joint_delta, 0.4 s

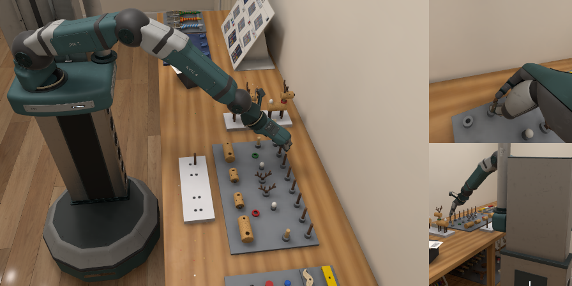R joints -72 65 64 7 39, 272 744 888, -29 33 -90, 75 66 0, 4, tips 15 33 124, 15 61 125, 6 43 74. Torso joints 673. Base. Camera 1053 400 1707, -70 11 -71, 13 99 2

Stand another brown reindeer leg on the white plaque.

R500500500500500496t500508500i500494500m500500500 B500500500
